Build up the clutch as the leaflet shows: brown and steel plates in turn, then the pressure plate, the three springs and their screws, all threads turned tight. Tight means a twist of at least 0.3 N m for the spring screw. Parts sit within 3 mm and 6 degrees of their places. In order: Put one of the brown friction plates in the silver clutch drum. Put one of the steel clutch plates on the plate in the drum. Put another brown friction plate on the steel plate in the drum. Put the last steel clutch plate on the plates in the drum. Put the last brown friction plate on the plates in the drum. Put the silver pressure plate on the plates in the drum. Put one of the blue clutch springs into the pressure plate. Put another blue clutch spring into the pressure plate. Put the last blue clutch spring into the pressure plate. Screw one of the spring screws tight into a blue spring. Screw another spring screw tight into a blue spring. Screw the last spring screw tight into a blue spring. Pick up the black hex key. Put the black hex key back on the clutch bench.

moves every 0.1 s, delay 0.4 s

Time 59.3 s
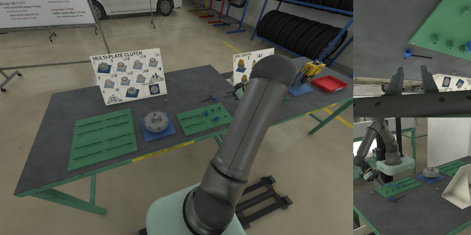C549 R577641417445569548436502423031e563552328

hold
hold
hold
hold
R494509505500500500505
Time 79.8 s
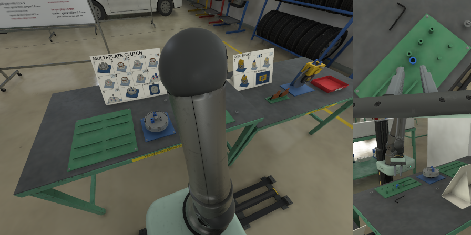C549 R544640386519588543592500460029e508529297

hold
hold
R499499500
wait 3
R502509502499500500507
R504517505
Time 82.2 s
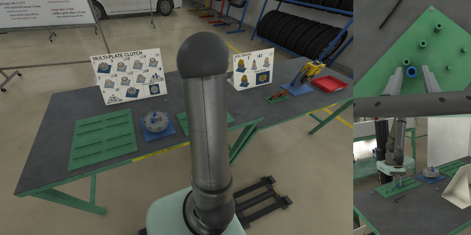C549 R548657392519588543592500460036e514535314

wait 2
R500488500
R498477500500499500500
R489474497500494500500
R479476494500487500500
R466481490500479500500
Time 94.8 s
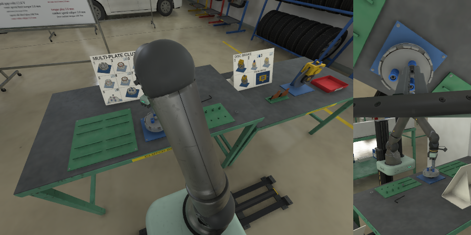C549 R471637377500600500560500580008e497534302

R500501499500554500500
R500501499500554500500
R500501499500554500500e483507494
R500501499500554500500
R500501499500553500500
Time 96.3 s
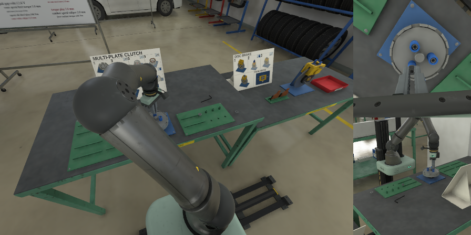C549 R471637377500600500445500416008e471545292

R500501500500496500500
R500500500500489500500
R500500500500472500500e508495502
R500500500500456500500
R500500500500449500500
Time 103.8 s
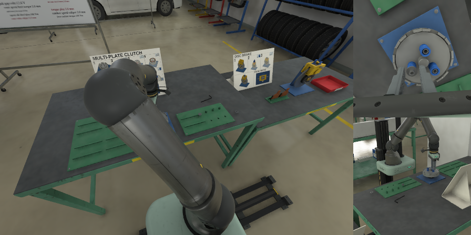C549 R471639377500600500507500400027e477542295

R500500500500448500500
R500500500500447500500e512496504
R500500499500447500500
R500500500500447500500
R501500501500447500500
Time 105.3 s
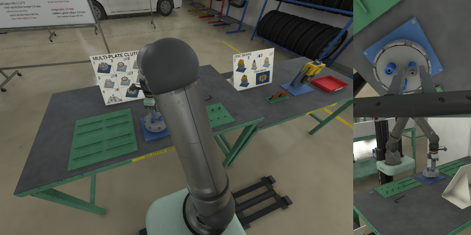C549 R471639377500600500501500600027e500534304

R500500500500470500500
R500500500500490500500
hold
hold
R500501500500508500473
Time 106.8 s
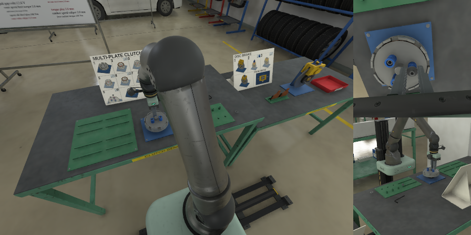C549 R471639377500600500481500598020e501534305

R500500500500554500500
R500500500500554499500
R500500500500553499500e485504493
R500500500500553500500
R500500500501553500500
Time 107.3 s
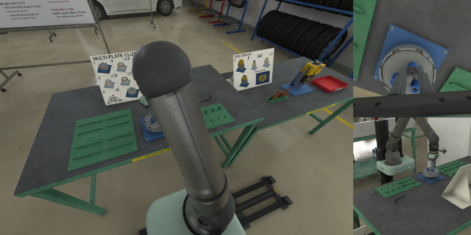C549 R471639377500600500574500567020e495535302

R500500500500553500500
R500500500500553500500e483506493
R500500500500553500500
R500500500500553500500
R500500500500553500500
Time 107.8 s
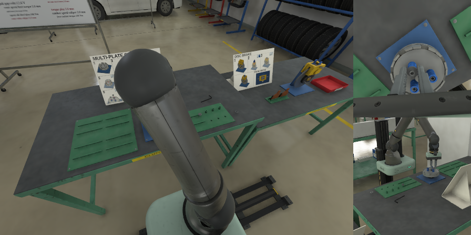C549 R471639377500600500596500472020e488537299

R500500500500553499500
R500500500500553499500e479512493
R500500500500553500500
R500500500501553500500
R500500500501553500500
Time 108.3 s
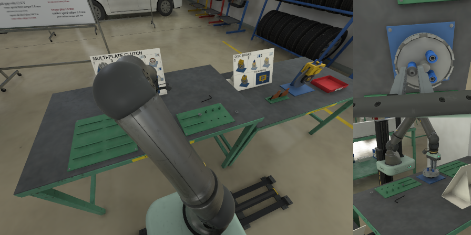C549 R471639377500600500526500403020e479541296

R500500500500553500500e477518494
R500500500500549499500
R500500500500531499500
hold
hold
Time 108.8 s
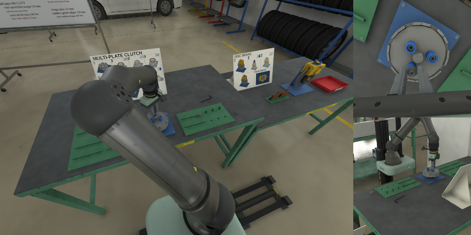C549 R471639377500600500431500427020e469547292

R500500500500500500500
R500500500500499500510
R500500500500496500507
R500500500500490500500
R500500500500472500500
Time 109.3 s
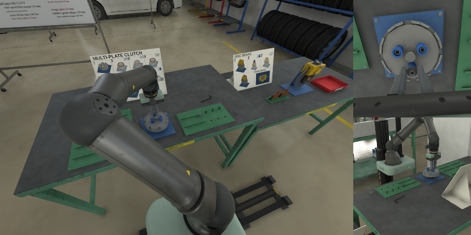C549 R471639377500600500406500467020e463552291

R501500500500455500500
R501500500500448500500
R500500500500447500500
R499500500500446500500
R500500500500446500500e518489506
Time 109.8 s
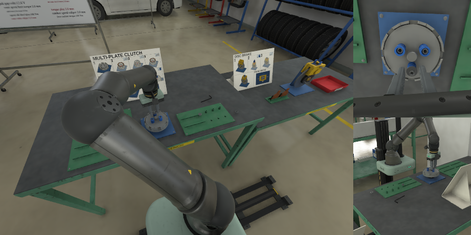C549 R471639377500600500415500447027e465550292

R500500500500446500500
R500500500500447500500
R500499500499447500500
R500499500499446500500
R500500500500446500500e514494505
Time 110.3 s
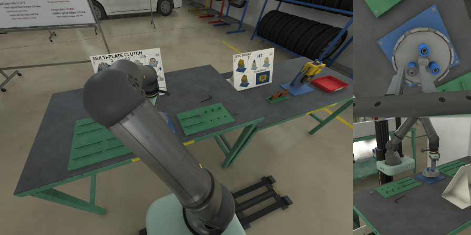C549 R471640377500600500501500400027e476542295

R500500500500447500500
R500500500500447500500
R501500500500446500500
R500500500500447500500
R499500500499447500500
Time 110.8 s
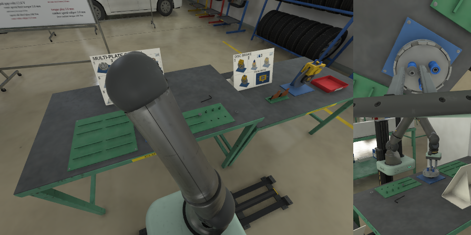C549 R471639377500600500586500449027e486538298

R500500500499446500500
R500500500500446500500e509498504
R500500500500447500500
R500500500500447500500
R501500500500446500500
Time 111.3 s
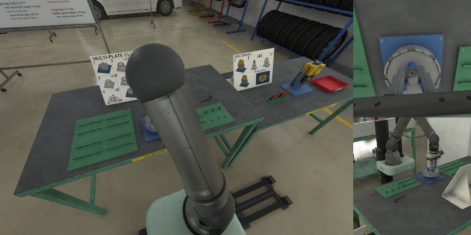C549 R471640377500600500588500547027e494535302

R500500499500446500500
R500500500500446500500
R500500501500446500500e507500504
R500500500500447500500
R500500500500451500500
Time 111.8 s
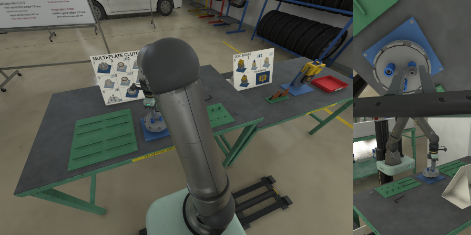C549 R471640377500600500505500600027e500534304

R500500500500470500500
R500500500500489500500
hold
R500500500
R499500500500502500473
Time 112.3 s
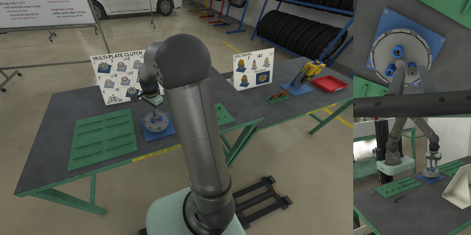C549 R471639377500600500418500557027e505534307

R500500500500508500500
R500500500500517500500
R500500500500533500500
R500500500500547500500
R500500500500552500500
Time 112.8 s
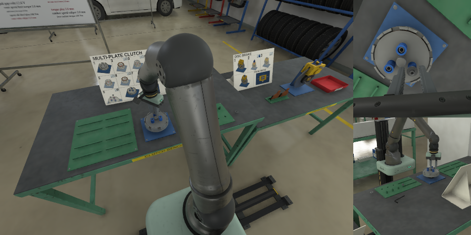C549 R471639377500600500413500550023e505534307

R500500500500553500500e488501495
R500500500500553500500
R500500500500553500500
R500500500500553500500
R500500500500553500500
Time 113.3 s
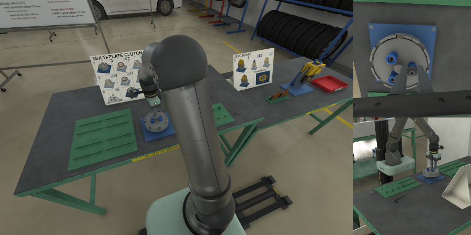C549 R471639377500600500464500593020e502534306

R500500500500553500500
R500500500500553500500e486503494
R500500500500553500500
R500500500500553500500
R500500500500553500500
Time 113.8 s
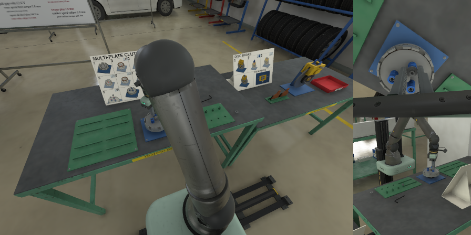C549 R471640377500600500560500580020e497535303

R500500500500553500500
R500500500500553500500e484506493
R500500500500553500500
R500500500500554499500
R500500500500553499500
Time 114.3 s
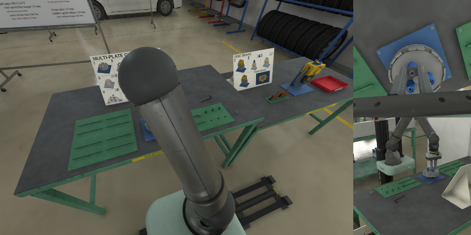C549 R471640377500600500600500490020e490537300

R500500500500553500500
R500500500500553500500e480510493
R500500500500553500500
R500500500500553499500
R500500500500553499500
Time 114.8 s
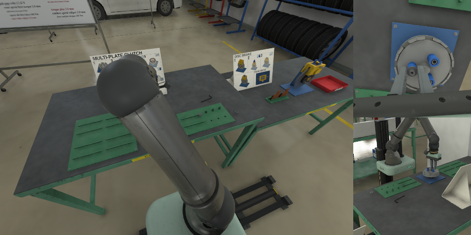C549 R471639377500600500544500410020e481540297

R500500500501553500500
R500500500501553500500e478517493
R500500500500549499500
R500500500500530499500
R500500500501510500500
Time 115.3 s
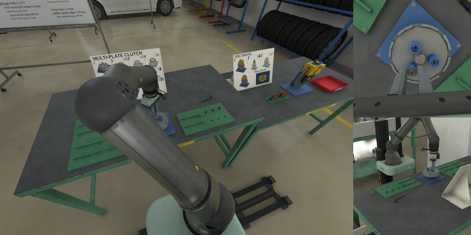C549 R471640377500600499446499416020e471546293

hold
hold
R500500500499496500510
R500500500499489500507
R500500500500472500500
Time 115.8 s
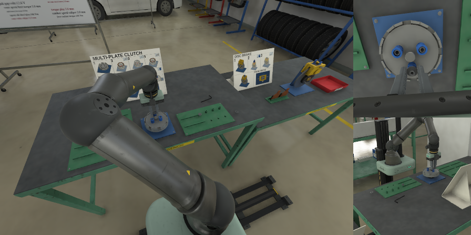C549 R471640377500600500405500468020e463552291

R500500500500455500500
R500500500500448500500
R501500500500447500500
R500500500500447500500
R500500500500447500500e517489505
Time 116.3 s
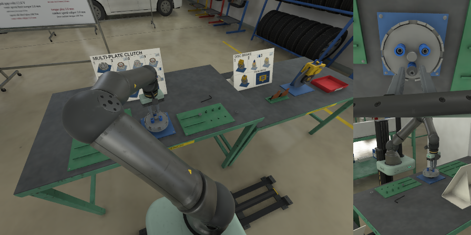C549 R471640377500600500414500449027e465550292

R500500500500447500500
R500500500500447500500
R500499500500448500500
R500499500500448500500
R500500500499447500500
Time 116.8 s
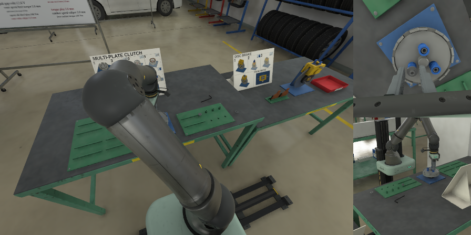C549 R471640377500600500498500400027e476543295

R500500500499447500500e513496506
R500500500500447500500
R500500500500447500500
R500500500500447500500
R500500500500447500500
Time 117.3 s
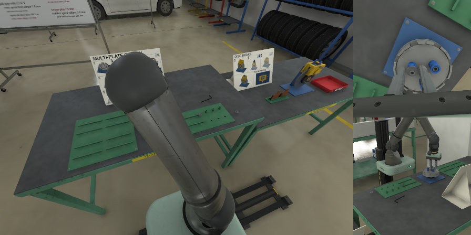C549 R471640377501600500584500446027e486538299

R500500500500447500500
R500500500499447500500e509498504
R500500500499447500500
R500500500500447500500
R501500500500447500500
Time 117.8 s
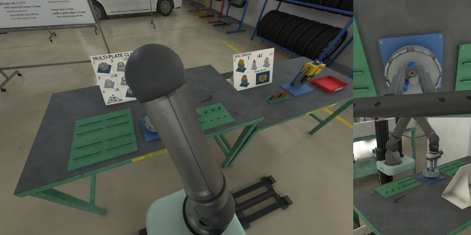C549 R471640377500600500590499543027e494535302

R500500499500447500500
R500500500500448500500
R500500500500448500500
R500500501500447500500e507499504
R500500501500450500500
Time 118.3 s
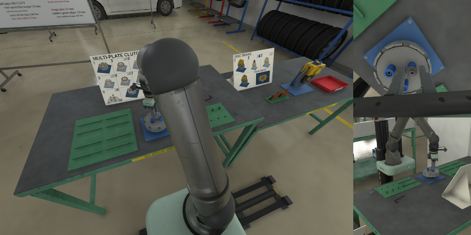C549 R471640377500600500510500599027e499534305

R500500500500469500500
hold
hold
hold
R500500500500508500473
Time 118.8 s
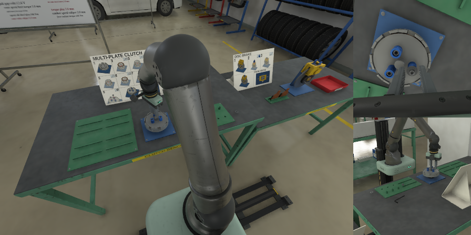C549 R471640377500600500422500563027e504534307

R500500500500518500500
R500500500500532500500
R500500500500546500500
R500500500500552500500
R500500500500552500500e488501494
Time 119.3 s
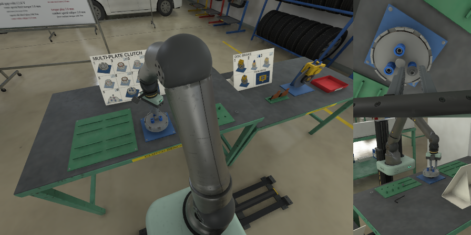C549 R471640377500600500420500560023e505534307

R500500500500552500500
R500500500500553500500
R500500500500553500500
R500500500500552500500
R500500500500552500500
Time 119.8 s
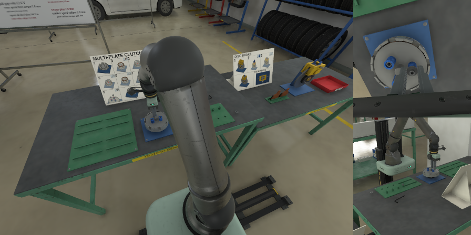C549 R471640377500600500490500599020e500534305

R500500500500552500500e487503494
R500500500500552500500
R500500500500553500500
R500500501500552499500
R500500501500552499500
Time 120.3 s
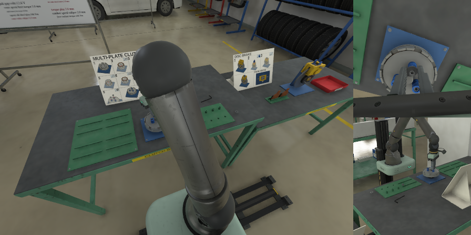C549 R471640377500600500579500562020e495535303

R500500500501553500500e484506493
R500500500501553500500
R500500500500552500500
R500500500500552500500
R500500500500553500500
